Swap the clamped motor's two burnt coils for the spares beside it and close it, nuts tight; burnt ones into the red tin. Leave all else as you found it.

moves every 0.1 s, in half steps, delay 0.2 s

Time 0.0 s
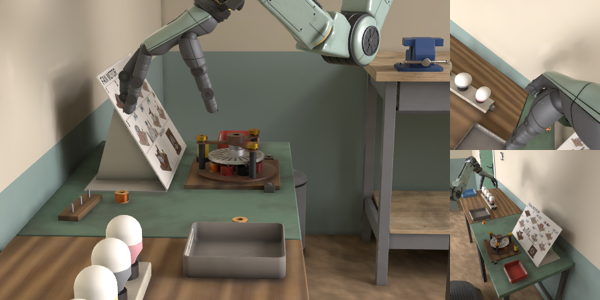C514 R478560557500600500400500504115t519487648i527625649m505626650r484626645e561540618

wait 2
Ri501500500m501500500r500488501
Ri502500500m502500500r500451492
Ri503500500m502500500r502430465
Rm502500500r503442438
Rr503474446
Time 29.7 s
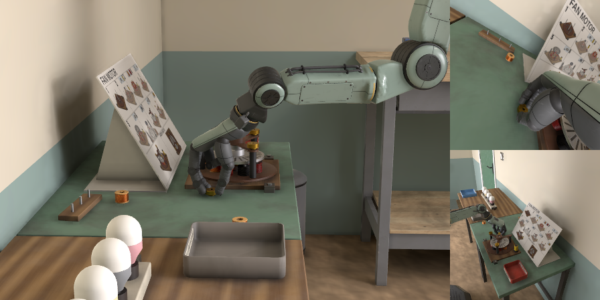C514 R493625651500600500411500546017t520538648i531575650m507575649r486552567e606558657

Ri500501500m500501500
Rt500499500
Rt500497500i500503500m500503500
Rt500493500i499507500m500507500r500498503
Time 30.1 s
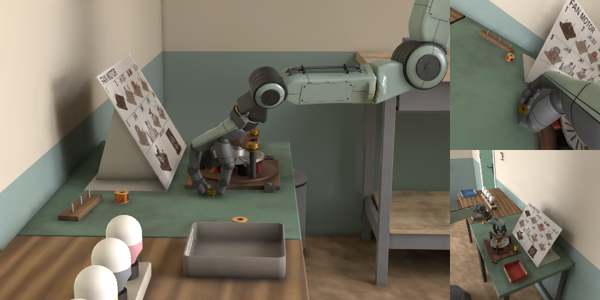C514 R493625651500600500411500546021t519536648i531576650m507576650r486552567e606558657

Rt500493500i500508500m501508500r500497507
Ri500504500m501505500r500497508
Rr500499507
Rr500500505
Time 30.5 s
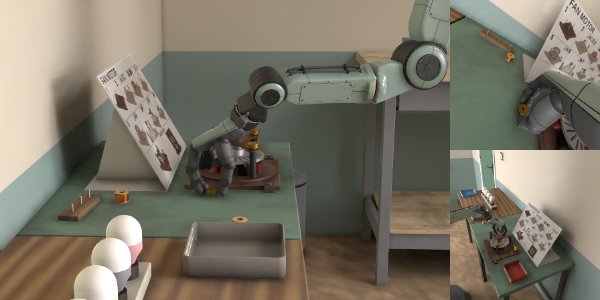C514 R493625651500600500411500546033t519530648i530583650m507583650r486550570e606558657

Rr500500504
hold
hold
hold
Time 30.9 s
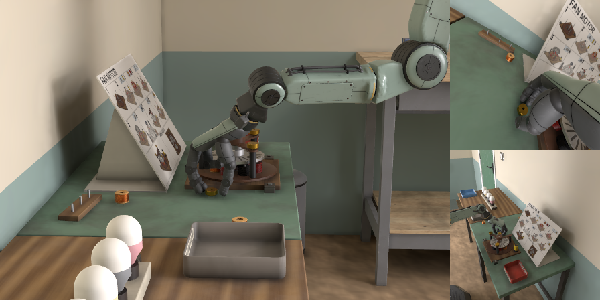C514 R493625651500600500411500546037t519528648i531584650m508585650r486549578e606558657

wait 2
R500498500
R500488500
R500474500
R500450500
R500428500
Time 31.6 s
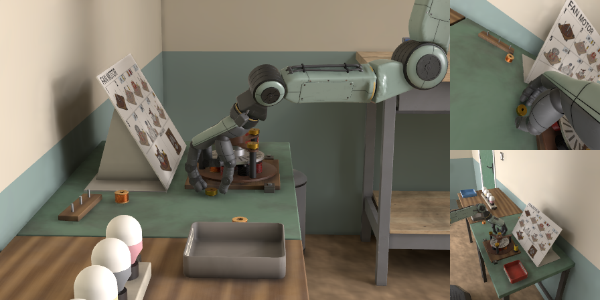C514 R493623651500600500411500546037t519528648i531584650m508585650r486548580e606558658

R500408500
R500400500
R501416506500502498500
R507442515500508498500
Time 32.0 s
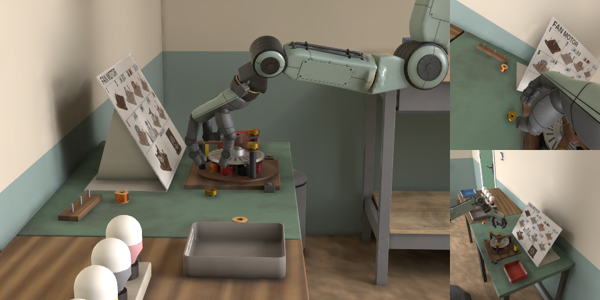C514 R493606651499600500411499546037t519528648i531584650m508585650r486548580e607558658

R516470535500518498500
R525488560502530500500
R540498588502542500500
R551500610500554500500
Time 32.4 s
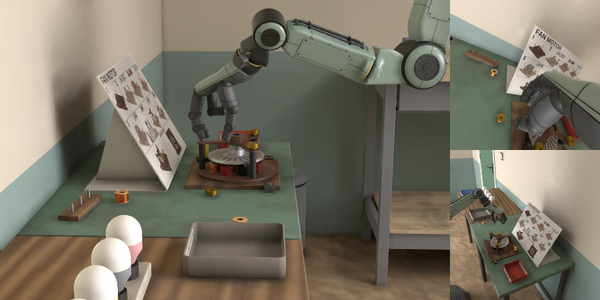C514 R496595657500600500416500555037t519528648i531584650m508585650r486548580e606558658

R555500621500560500500
R557502621502560498500
R554502617502558498500
R548502608502552500500
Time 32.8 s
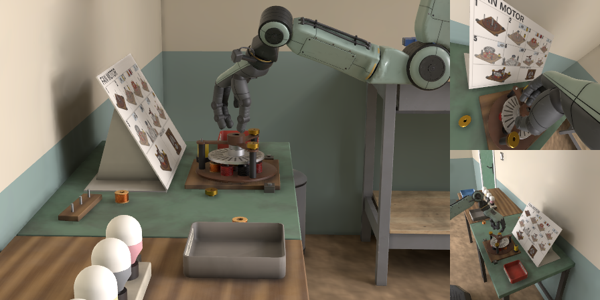C514 R507595681499600499445500584037t519528648i531584650m508585650r486548580e611559661

R539502586502542500500
R528508561502532498500
R514522536502518498500
R505534513502506500500
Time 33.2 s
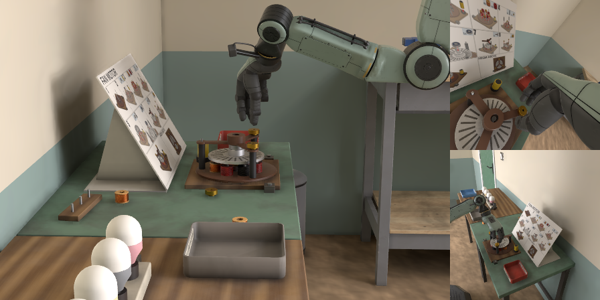C514 R517595702499600499478501598037t519528648i531584650m508585650r486548580e611559664

R502534502
R500526500502500500500
R500514500
R500506500
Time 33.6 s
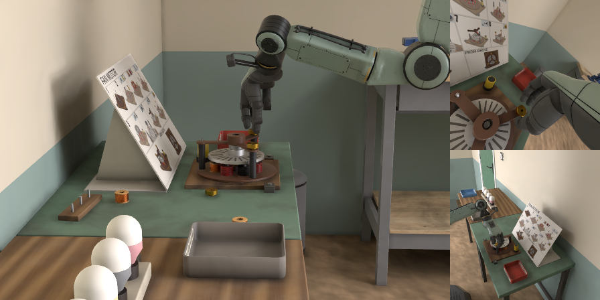C514 R518602705500600500484500599037t519528648i531584650m508585650r486548580e612559664

hold
hold
hold
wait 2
Rt500503500i500497500m500497500
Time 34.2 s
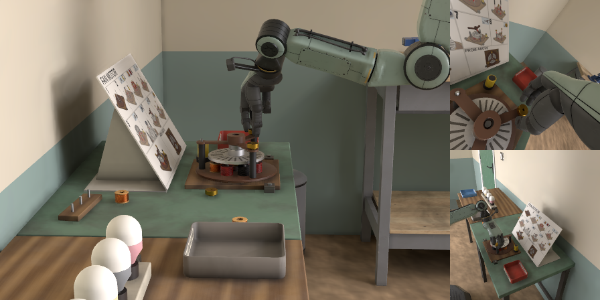C514 R518603705500600500484500599037t519528648i531584650m508585650r486548580e612559664

Rt500504500i500496500m500495500
Rt500504500i500495500
Rt500503500i500495500m500495500
Rt500503500i500495500m500495500
Rt500503500i500495500m500495500
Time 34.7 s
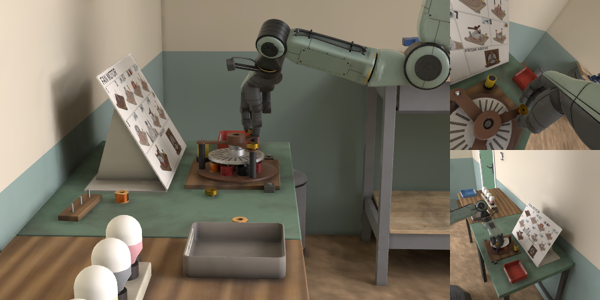C514 R518603705500600500483500599028t519532648i531579650m508580650r486548580e612559664

Rt500504500i500495500m500495500
Rt500499500i500495500m500495500
Rt500505499i499498499m500498499
Rt502517495i499493497m499493496r500500497
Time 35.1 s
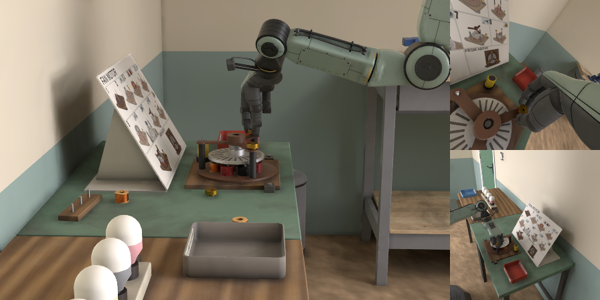C514 R518603705500600500484500599021t519534649i531574650m508574650r486548580e612559664

Rt503529490i498488495m499489494r500500496
Rt504531489i498486495m499487494
Ri497486495m500487494r500500497
Rr500500497
R500498500500484500500r500500497
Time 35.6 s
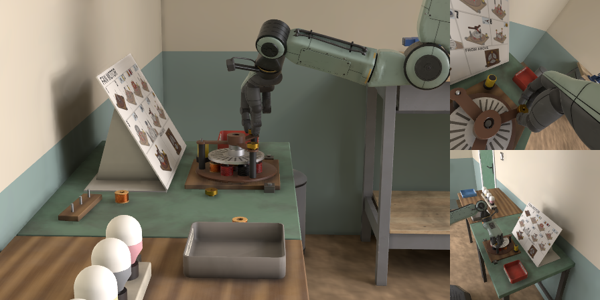C514 R518603705500600500483500599017t520537648i531572649m508573649r487548576e612559664

R500498500500456500500t503529489r500501497
R500498500500438500500r500501497
R500498500500434500500
R500498500500438502500i498485495r500501497
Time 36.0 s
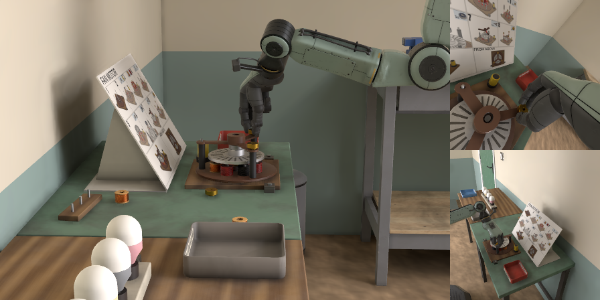C514 R518603705500600500468500595017t521537648i530573649m508573649r487549572e616560664

R500500500500442502500
R500498500500442502500
R498498500500444500500t501528490r500502499
R498500500500444500500
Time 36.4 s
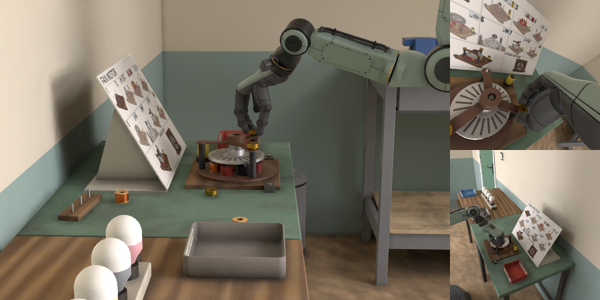C514 R518603705500600500428500569016t521537648i531573650m508573649r486550569e624561663

R498500500500444500500
R500498500500446500500
R498498500500466500500
R498500500498488500500
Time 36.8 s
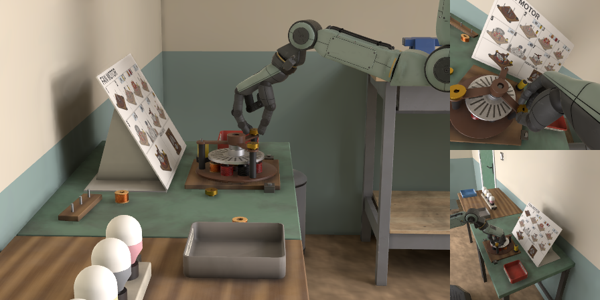C514 R518603705500600500405500532016t521537648i531572650m508573649r486552568e625561663

hold
Rt500529489m499488495
Rt500524492i498489496m499490496
Rt500509498i499496499m500496499
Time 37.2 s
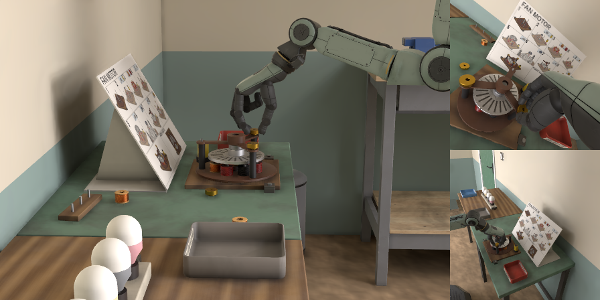C514 R518603705500600500401500516016t521537648i531572650m508572649r486552568e623561664

Rt501500500i500501500m501500500
Rt500499500m501501500
R500500500i500501500
Rt500500499i500501500m500501500
Rt500499500i500503500m500503500
Rt499495500i500508500m500508500r500499503
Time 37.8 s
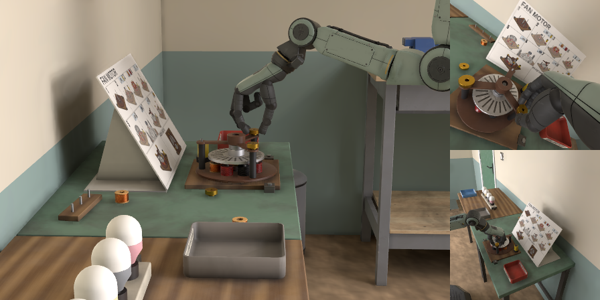C514 R518603705500600500401500517021t521534649i531574650m509574649r486552568e623561664

Rt499494500m499509500r500498506
Rt499497500m500505500r500499506
R500500498500502500500t499500500r500499506
R501502487500518500500r500499505
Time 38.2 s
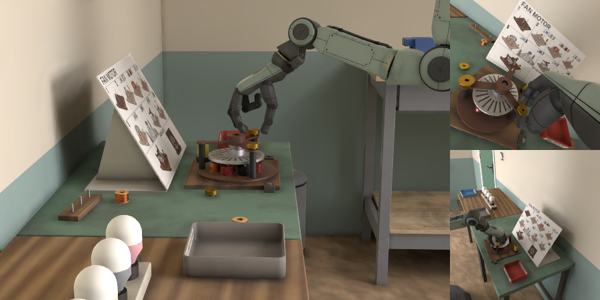C514 R518603705500600500401500517034t520528648i531582650m508582649r487550572e623561664

R501502475500538498500r500498505
R499500469502548500500
R499500469502548500500
R485500489500534500500
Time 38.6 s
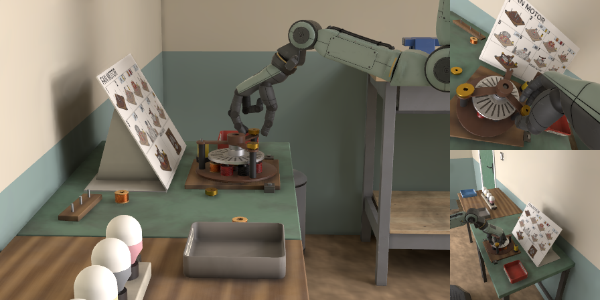C514 R518603702500600499407501536034t520529648i531582650m509583649r487549579e625561663

R463500516m499498500
R476500548500504500500
R521500575
R553500554
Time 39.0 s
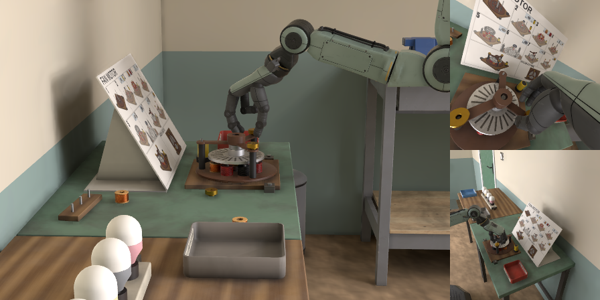C514 R513603702500600500416500554034t520529648i531582650m508583650r487548579e623561663

R562500511t492508499
R528500461
R477500425t500501500
R445502438i500496499
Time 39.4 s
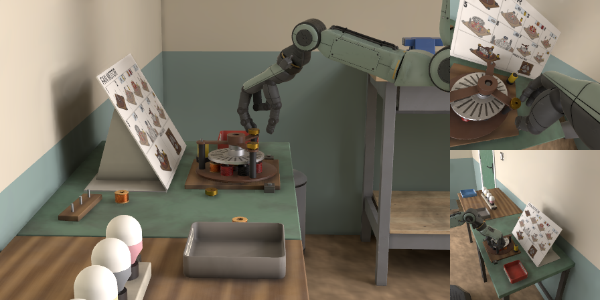C514 R524603709500600500416500554034t519529649i531583650m508583650r487548580e627561662

R442502486i499495499m501497499
R474500539m501496499
R523498575i500500501m500499500
R554498558
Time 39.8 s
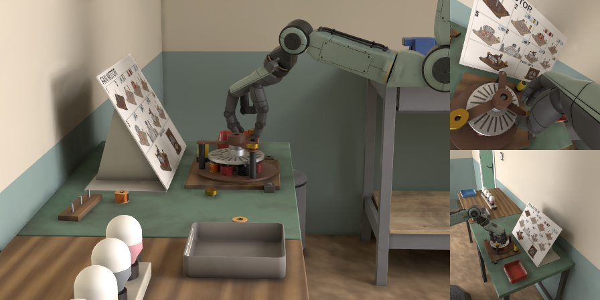C514 R513603702501600501416500554034t519529649i531582650m508583650r487548580e623561663

R560498512t492507499
R526500458
R477502423t500501500i500500499
R448502440
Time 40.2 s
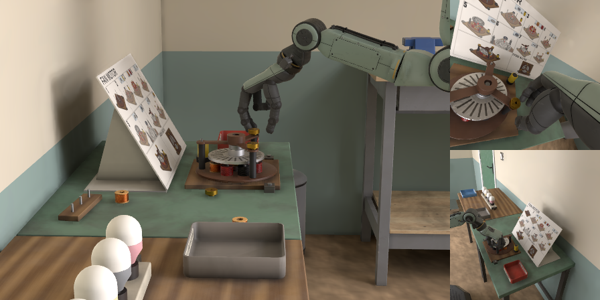C514 R523603707500600500416500554036t519529649i531586651m508582650r487548580e629561661

R442502486i500495499
R472500539i500499500
R523498575
R556498557
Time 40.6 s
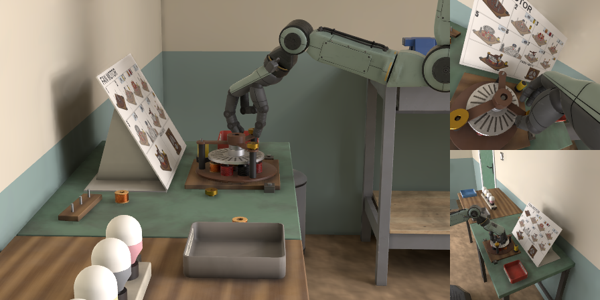C514 R513603702501600500416500554034t519530649i531582650m508583650r487548580e623561663

R560498513t491507499
R526500460
R477502423t500501500
R445502438
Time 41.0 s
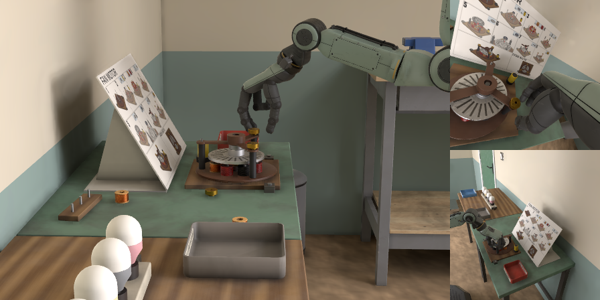C514 R523603708500600500416500554035t519530649i531586651m508583650r487548580e629561661

R442502486
R474500539
R523498575
R554498558
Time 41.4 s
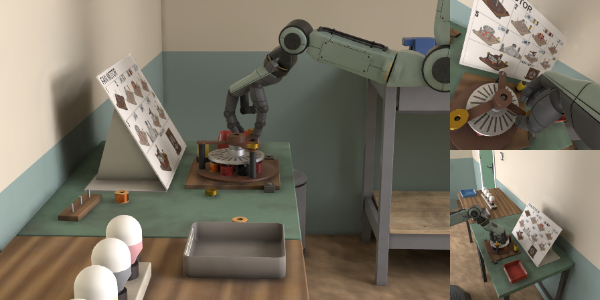C514 R513603702501600500416500554034t519530649i531582650m508583650r487548580e623561663

R560498512t491507499
R526500458t497504499
R477502423t500501500
R447502438t501500500
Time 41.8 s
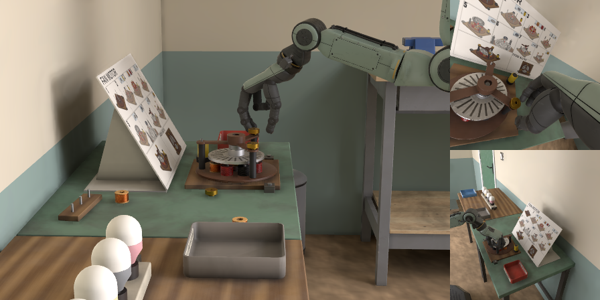C514 R523603709500600500416500554034t519529649i531583650m508583650r487548580e627561662

R442502486
R474500541
R523498575
R553498556
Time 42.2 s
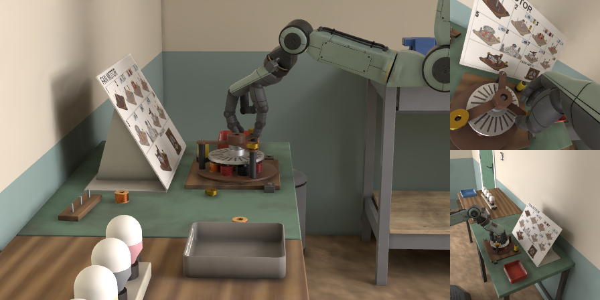C514 R513603702501600501416500554034t520530649i531582650m508583650r487548580e623561663

R560498512t492507499
R526500460t497504499
R477500423t499501500
R447502438
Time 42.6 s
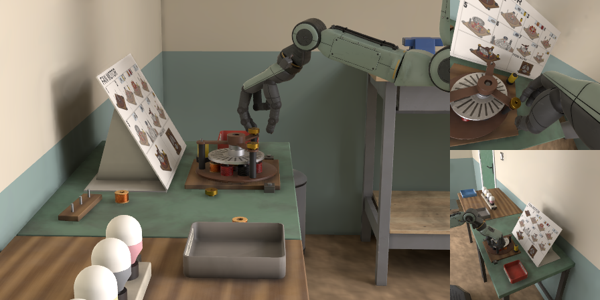C514 R524603709500600500416500554034t519529649i531583650m508583650r487548580e627561662

R442504486t501500500i500495499
R472500539t501500500i500499500m501496499
R521498575m500499500
R539498567
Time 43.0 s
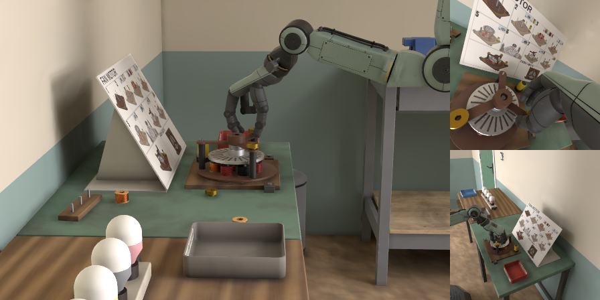C514 R513603704501600500416500554033t520530649i531582650m508583650r487548580e621561664

R523498538t491507499
Rt496506499m500501500
Rt499501500
Rt501500500
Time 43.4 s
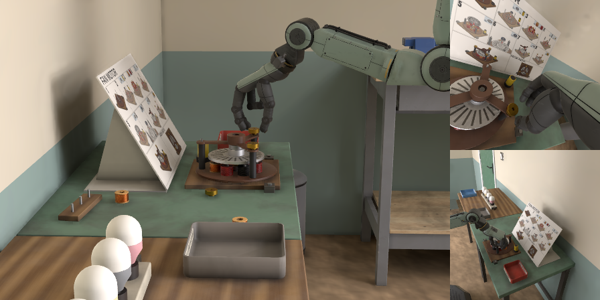C514 R519603713500600500416500554034t519529649i531582650m508582650r487548580e623561664

hold
R507498496
R527500484
R537500463
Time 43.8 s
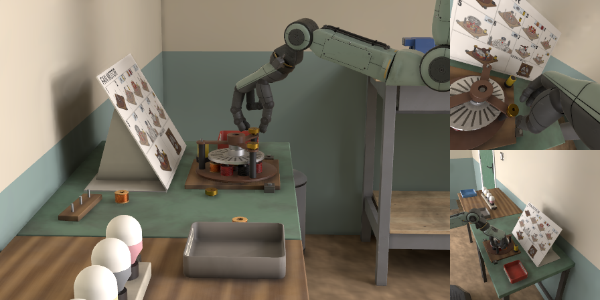C514 R519603712500600500416500554033t519530649i531582650m508583650r487548580e623561664

R502500436
R460500429
R443502463
R452504513m501494499
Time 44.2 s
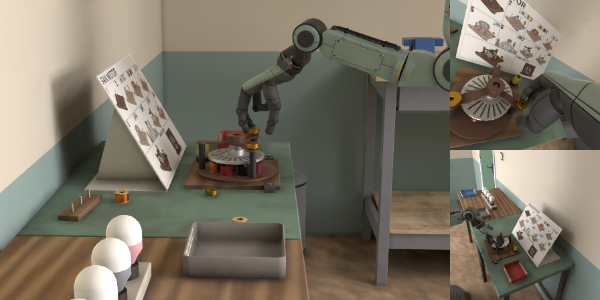C514 R521603703500600501416499555037t519530649i531586651m507586651r487548580e629561661

R494500559m500498499
R541498575
R561498538t495502499
R548498485t494507499
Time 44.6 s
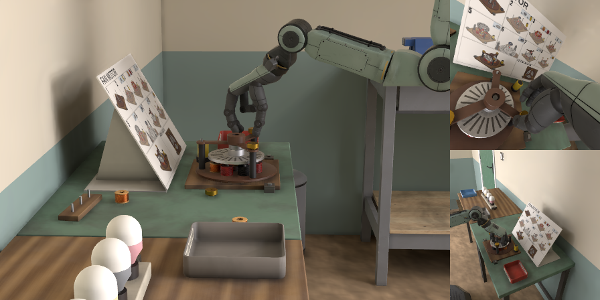C514 R516603707501600500416501554039t527524650i531582650m508582650r487548580e622561664

R501500440t499502500
R457500425
R442504461
R454502514m501495499
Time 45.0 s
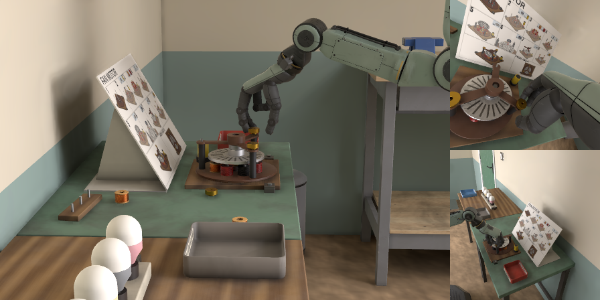C514 R521603703500600501416499555036t519530649i531586651m507586650r487548580e629561661

R497498560
R541498575
R560498538
R548498485t494507498
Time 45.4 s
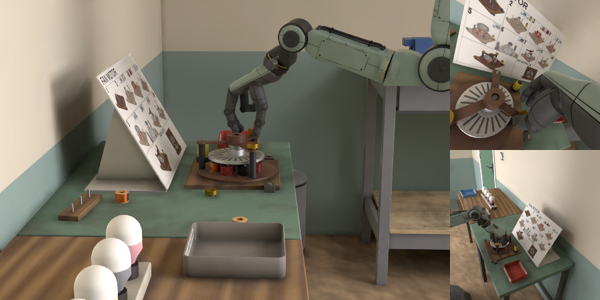C514 R516603707501600500416501554039t527524650i531582650m508583650r487548580e622561664

R503502438t499502499
R459502425
R442504461t501499500
R454504512
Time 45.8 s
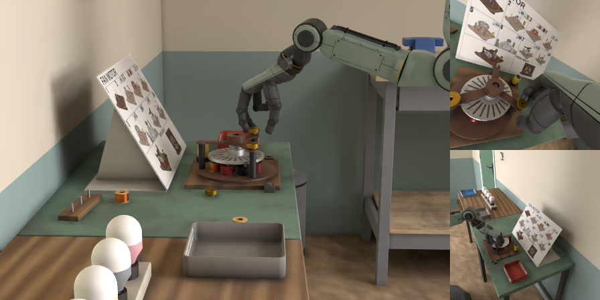C514 R521603703500600501416499555036t519531648i531586651m508586650r487548580e629561661

R497498560
R541498575
R560498538t495503500
R548498485t494507499
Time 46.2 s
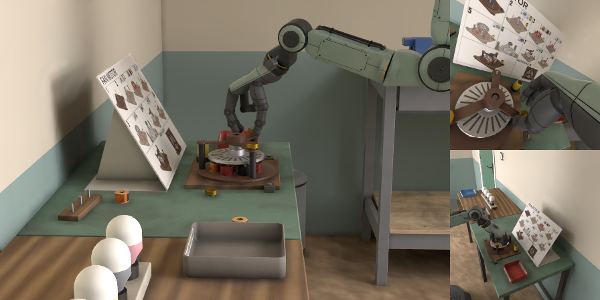C514 R516603707501600500416501554040t526524649i531582650m508583650r487548580e622561664

R503500438t499502500
R457500425
R442504461
R454504512
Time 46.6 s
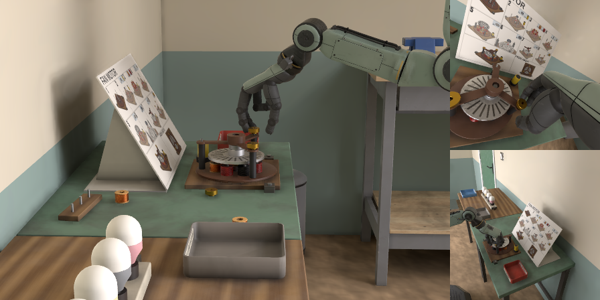C514 R521603703500600501416499555037t519530649i531586651m508586650r487548580e629561661

R497498560
R541498575
R561498538
R548498483t495507499
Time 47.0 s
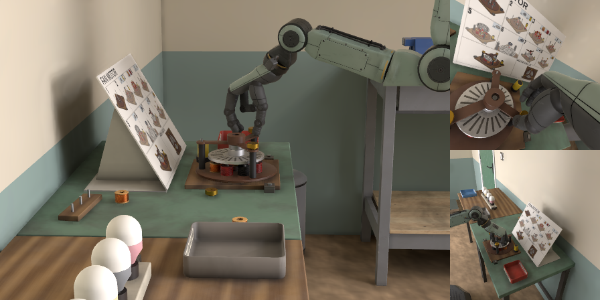C514 R516603707501600500416501554039t526524650i531582650m508583650r487548580e622561664

R501502438t499501500
R457502425
R445504463
R456502516
